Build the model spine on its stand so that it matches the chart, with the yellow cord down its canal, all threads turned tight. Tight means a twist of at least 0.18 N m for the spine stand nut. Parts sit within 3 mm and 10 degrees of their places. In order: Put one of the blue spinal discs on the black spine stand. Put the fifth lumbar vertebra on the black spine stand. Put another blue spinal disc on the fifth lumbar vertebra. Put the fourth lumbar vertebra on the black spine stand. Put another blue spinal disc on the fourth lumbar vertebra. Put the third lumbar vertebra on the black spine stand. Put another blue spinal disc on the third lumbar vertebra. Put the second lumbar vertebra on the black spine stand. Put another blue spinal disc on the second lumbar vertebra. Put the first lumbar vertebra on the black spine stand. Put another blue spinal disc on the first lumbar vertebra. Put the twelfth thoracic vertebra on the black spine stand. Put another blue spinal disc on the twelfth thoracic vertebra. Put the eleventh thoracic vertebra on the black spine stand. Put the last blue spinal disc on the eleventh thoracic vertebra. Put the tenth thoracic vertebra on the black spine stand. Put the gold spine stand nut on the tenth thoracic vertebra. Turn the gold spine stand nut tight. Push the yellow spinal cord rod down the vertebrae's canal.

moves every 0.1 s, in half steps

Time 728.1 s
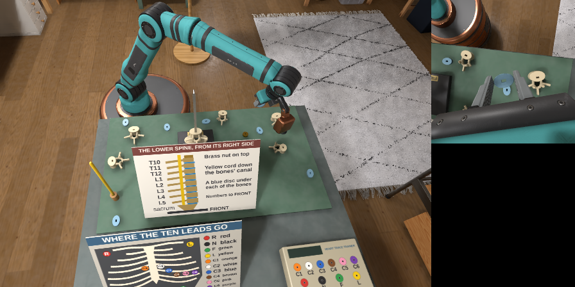C557 R558711436480591536586499551040

R397426476498392501500
R396422474499392503500
R396420470499392503500
R397416467498390501500
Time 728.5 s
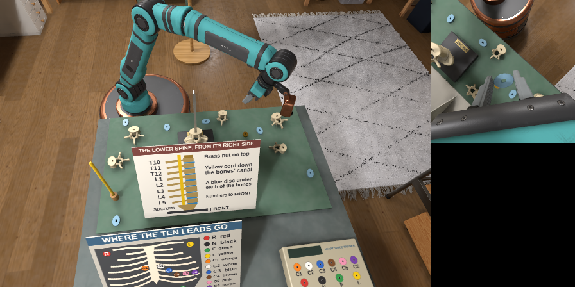C557 R542699431463591518541499591040

R396412464498390501500
R397408461498390501500
R398406458496392502500
R401406455496392502500
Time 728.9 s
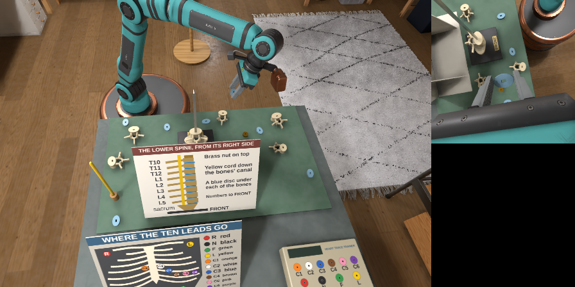C557 R525685424460591493481499598040

R402404452496392502500
R402404448498392501500
R405406444498392501500
R407410441498392501500
